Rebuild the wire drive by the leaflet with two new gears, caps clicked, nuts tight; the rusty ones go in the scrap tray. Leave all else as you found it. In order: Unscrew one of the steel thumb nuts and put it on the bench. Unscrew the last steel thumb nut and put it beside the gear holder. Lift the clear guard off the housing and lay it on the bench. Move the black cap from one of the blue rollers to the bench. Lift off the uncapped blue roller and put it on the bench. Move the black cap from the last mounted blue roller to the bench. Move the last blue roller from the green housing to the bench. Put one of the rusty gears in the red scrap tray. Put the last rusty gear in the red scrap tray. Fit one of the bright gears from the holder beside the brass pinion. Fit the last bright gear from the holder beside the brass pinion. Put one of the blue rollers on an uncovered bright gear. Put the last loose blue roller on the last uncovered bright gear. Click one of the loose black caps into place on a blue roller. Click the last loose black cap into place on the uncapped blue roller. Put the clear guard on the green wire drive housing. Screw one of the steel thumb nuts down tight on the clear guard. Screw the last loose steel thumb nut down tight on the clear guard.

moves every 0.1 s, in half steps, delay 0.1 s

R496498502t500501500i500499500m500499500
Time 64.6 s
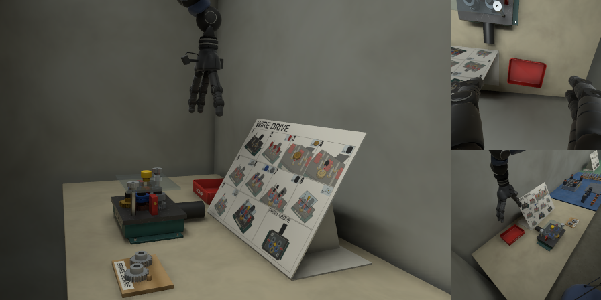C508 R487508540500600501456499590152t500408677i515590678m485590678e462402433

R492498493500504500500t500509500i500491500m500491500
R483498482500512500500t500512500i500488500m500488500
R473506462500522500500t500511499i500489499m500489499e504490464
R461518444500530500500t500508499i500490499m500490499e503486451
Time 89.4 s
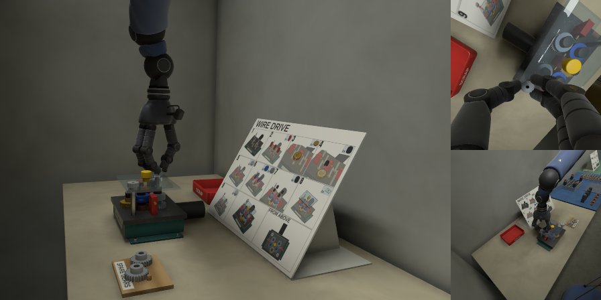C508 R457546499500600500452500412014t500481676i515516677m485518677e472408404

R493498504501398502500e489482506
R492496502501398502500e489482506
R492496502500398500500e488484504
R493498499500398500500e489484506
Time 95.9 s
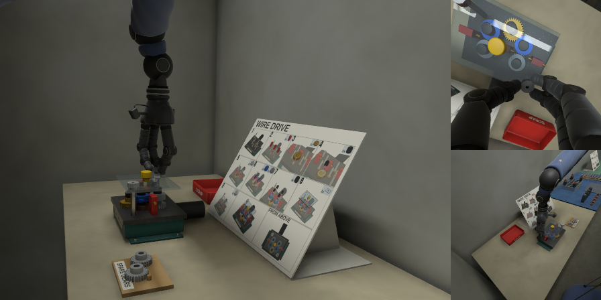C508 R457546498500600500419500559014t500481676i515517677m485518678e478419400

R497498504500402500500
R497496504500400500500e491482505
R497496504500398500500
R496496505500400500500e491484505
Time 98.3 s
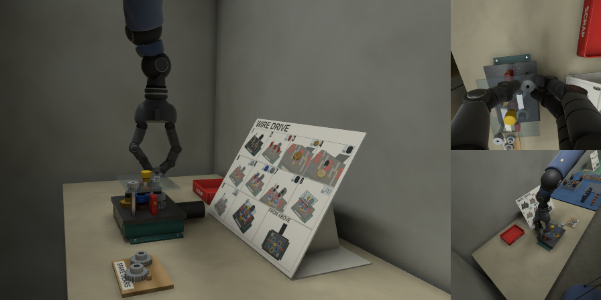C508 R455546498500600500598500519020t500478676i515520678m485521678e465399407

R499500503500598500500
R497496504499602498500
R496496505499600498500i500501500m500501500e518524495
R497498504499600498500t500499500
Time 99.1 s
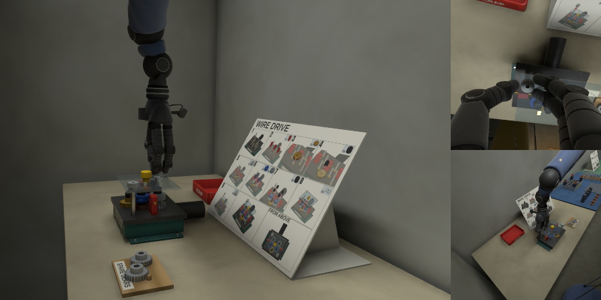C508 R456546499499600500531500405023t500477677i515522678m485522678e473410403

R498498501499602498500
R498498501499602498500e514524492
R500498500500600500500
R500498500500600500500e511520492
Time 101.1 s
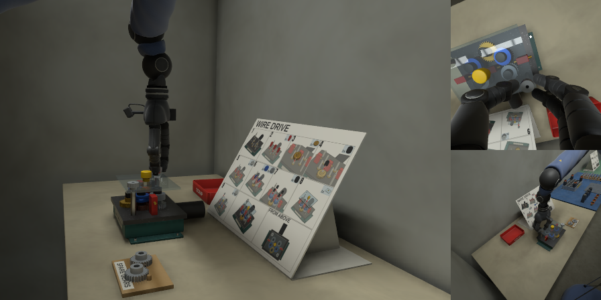C508 R456546498500600500513500599023t500476677i515522678m485522678e481426399

R495498503500596500500e507518496
R496500502500578500500t500505500i500495500m500495500
R496498502499548498500e499494498
R496498500499524498500t500505500i500495500m500495500
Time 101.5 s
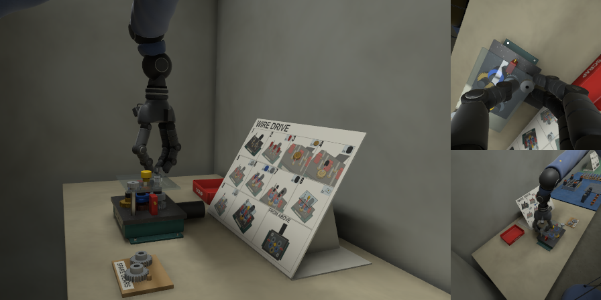C508 R456546498500600500568500573019t500479677i515520678m485520678e482427399

R496496502t500502499i500499499m500499499e496490497
Rt500506497i500496498m500496498
Rt500510496i500493497m500492497
Rt500511495m500492497
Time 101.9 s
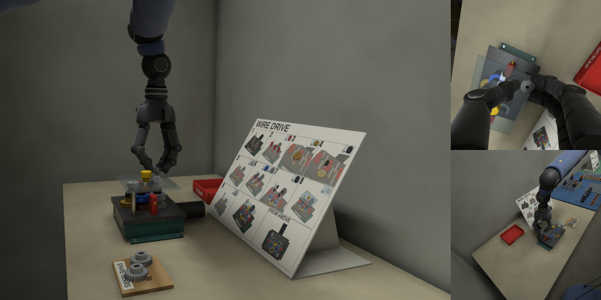C508 R456546498500600500573500568016t500480676i515518678m485519678e481426399

R496496502500494500500t500511496i500492497m500492497
R498496501500484500500t500511496
R498496501500460500500
R498496501500430500500e496490497
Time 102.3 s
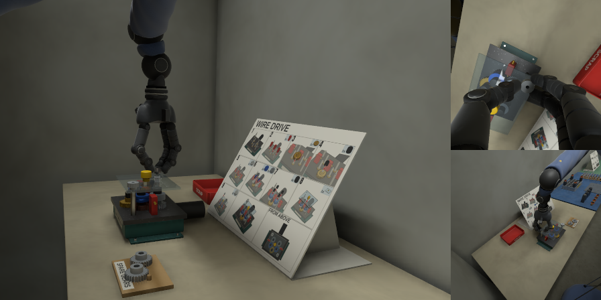C508 R456546498500600500567500574015t500481676i515517677m485518677e481425399

R500496500500408500500
R500496500500402500500e494486497
R500496500500400500500
R499496503500400500500e495486498
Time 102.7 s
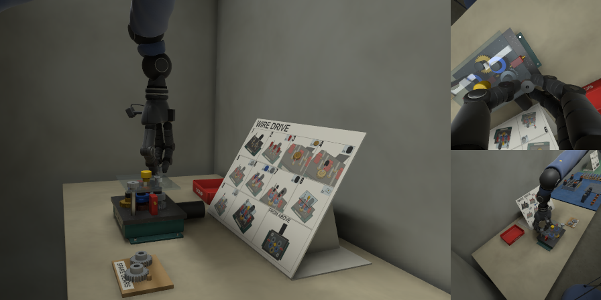C508 R456546498500600500507500600014t500481676i515518677m485518677e479422399

R499496503500402500500
R499496503500402500500e492484502
R499496503500402500500
R499496503500400500500e492484502
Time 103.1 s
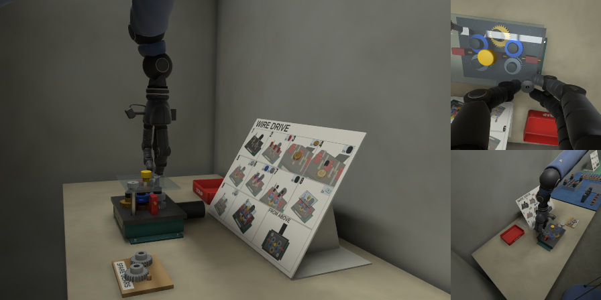C508 R457546498500600500440500580014t500481676i515518677m485517677e478419400

R499496503500402500500
R497496504500400500500e491484505
R497496504500400500500
R497496504500402500500e491484505
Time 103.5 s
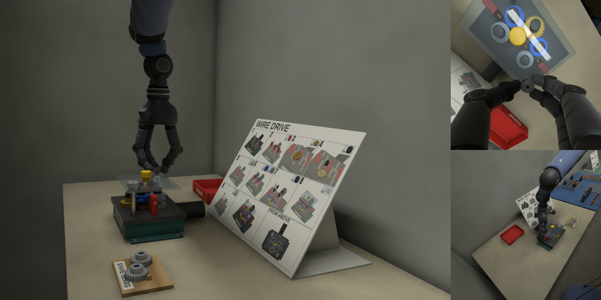C508 R457546498500600500402500520014t500481676i515518677m485517677e476415401

R497496504500400500500
R496496505500400500500e489484506
R495496503500400500500
R495496503500402500500e489484506
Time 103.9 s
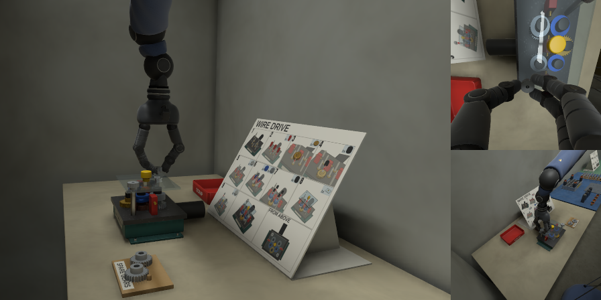C508 R457546499500600500414500450014t500481676i515518677m485517677e473411403

R495496503500402500500
R496496502500402500500e489482506
R494498501500402500500
R496498500500400500500e489484506
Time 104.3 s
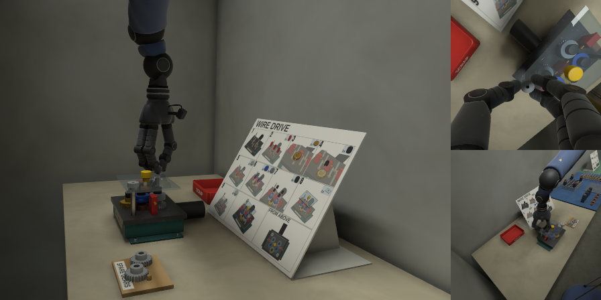C508 R456546499500600500468500405014t500481676i515518677m485518677e471407405

R496498500500402500500
R496496500500404500500e488482507
R496496500500416500500
R496492500500454500500
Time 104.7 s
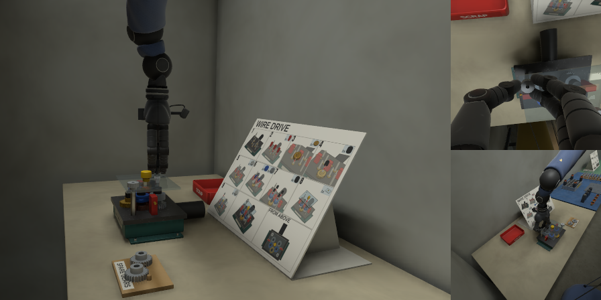C508 R456546499500600500538500408014t500481676i515518677m485518677e468402407

R497492499500486500500
R498494501
hold
hold
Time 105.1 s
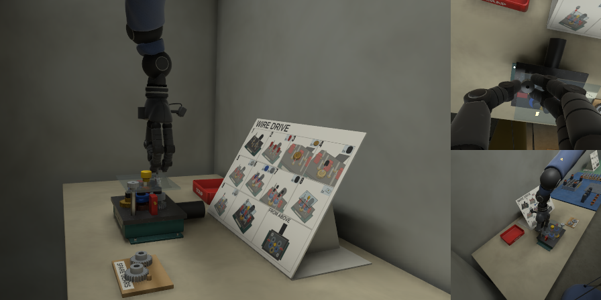C508 R456545499500600500550500413014t500481676i515518677m485518677e467402406

R496486502
R497474504500504500500
R504466512500522500500
R508470523500544500500e498498508
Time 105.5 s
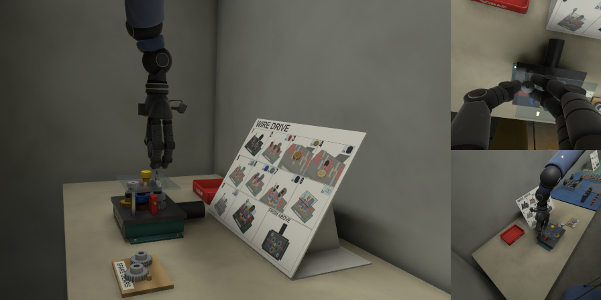C508 R456541500500600500544500410014t500481676i515518677m485518677e466400405

R517486545500566500500e505512531
R526506561500582500500e516532548
R528528565500590500500e526550554
R526540561499590498500e529558555
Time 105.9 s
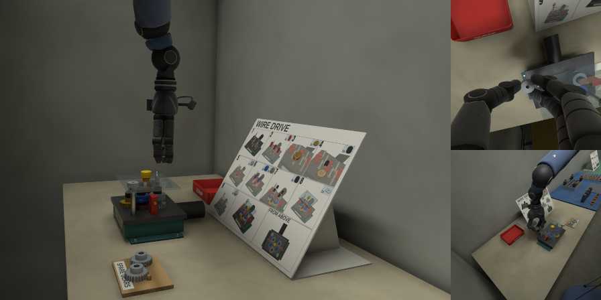C508 R462542511499600500489500401014t500481676i515518677m485518677e469405414

R522548554499590498500e532564551
R518556547501592497500e532568544
R514564540501592497500e533572537
R510570531501592497500e533578532
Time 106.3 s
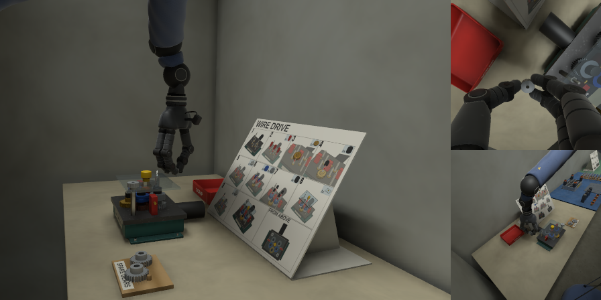C508 R466554521499600500430499429014t500481676i515518677m485518677e475419424

R508572523501590497500e531578524
R505570518501586497500e530578518
R500558509502572499500e524564510
R497546504502556499500
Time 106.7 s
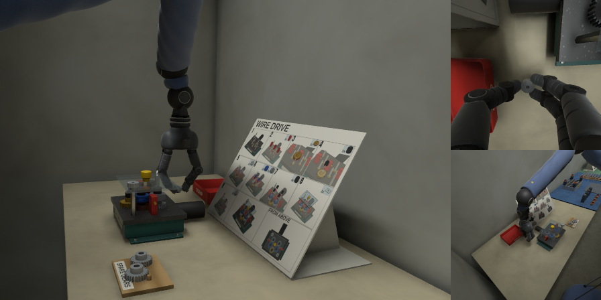C508 R468569525499600500402499482014t500481676i515518677m485518677e481434429

R498532501501532497500
R496524502
R496512502500502500500
hold
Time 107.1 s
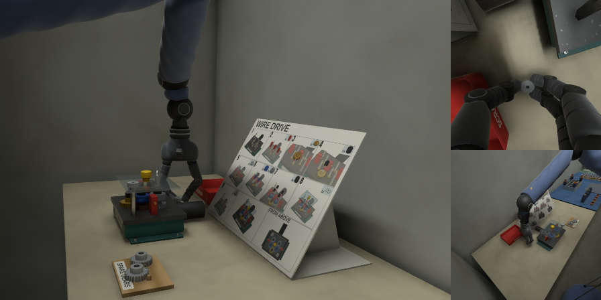C508 R468574525500600500400500497014t500481676i515518677m485518677e482439430

hold
Rt500505498i500496499m500497499
Rt500499500i500499500m500499500
Rt500498500i500501500m500501500
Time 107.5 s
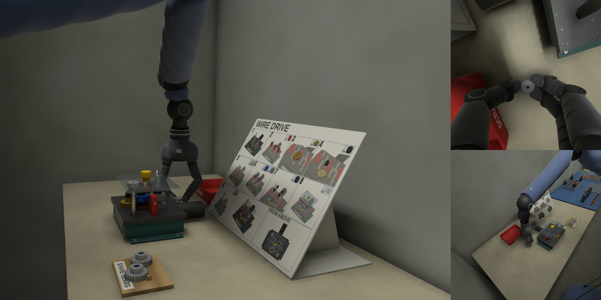C508 R468574525500600500400500497015t500481676i515518678m485518678e482439430

Rt500497500i500503500m500503500
Rt500496500i500504500m500504500
Rt500494500i500507500m500506500
Rt500493501i500507501m500507501
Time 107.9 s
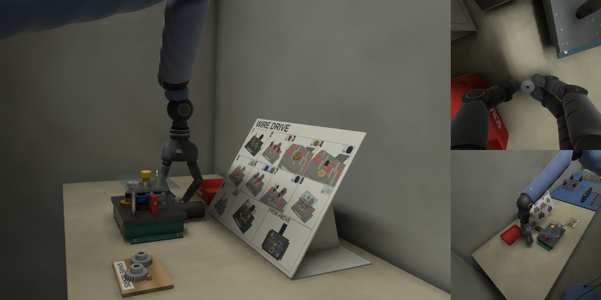C508 R468575525500600500400500497022t500477675i515521677m485521677e483439429

Rt500493501i500507501m500507501
Rt500494502i500506501m500506501
Rt500495501m500505501
R497490499
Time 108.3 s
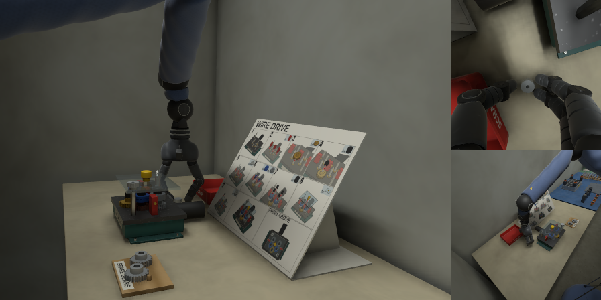C508 R468574525500600500400500497033t500472676i515527678m485527678e483439429

R497474499t500501500i500499500m500499500
R497450499500510500500t500507499i500494499m500494499
R496428497500530500500t500512497i500491498m500491498
R495416491500548500500t500502500i500498500m500498500e492464472
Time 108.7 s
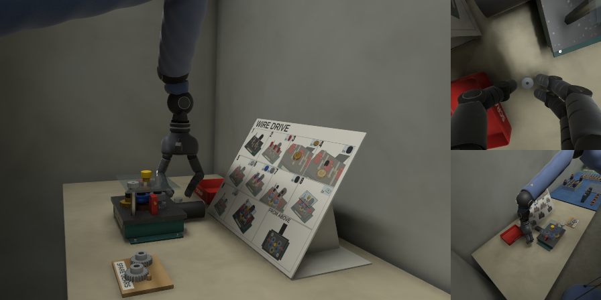C508 R468565524500600501400500507025t500476676i515524677m485524677e482435426

R493414479499556498500t500496501i500502501m500502501
R489412467499558498500
R485420456498560501500
R485428442498562501500t500499500e495468435
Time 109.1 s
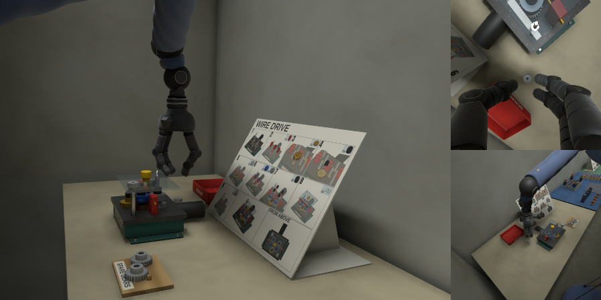C508 R466548518501600501412500547030t500473676i515525678m485525678e480427416

R481438431498560501500e482444432
R478448424498560501500e481448426
R475458418498560501500e491474419
R476472413498560501500e499498412
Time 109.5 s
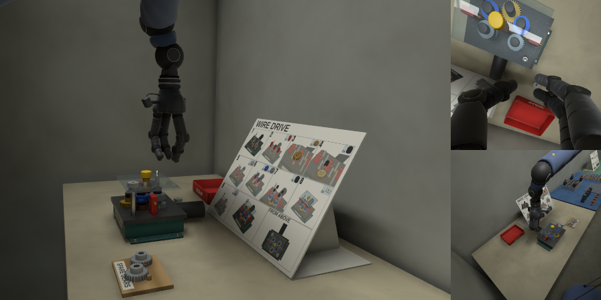C508 R462537502501600501441500580030t500473676i515525678m485525678e477417400

R478478412498560501500e501504411
R475486411498560501500e490488413
R475492409498560501500e478474416
R472498409498560501500e481486413
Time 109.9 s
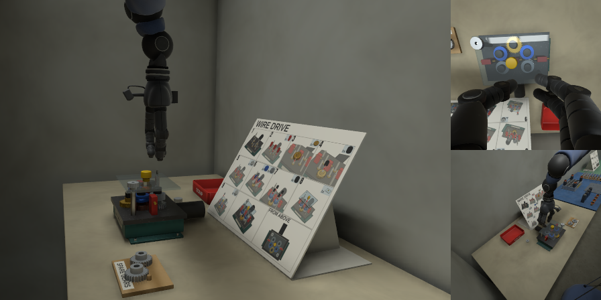C508 R458534485501600501475500597030t500473676i515525678m485525678e476416386

R473502410498560501500e491510410
R475508411498558501500e493522411
R479510414498558501500e492524412
R478514425498552501500e493524422
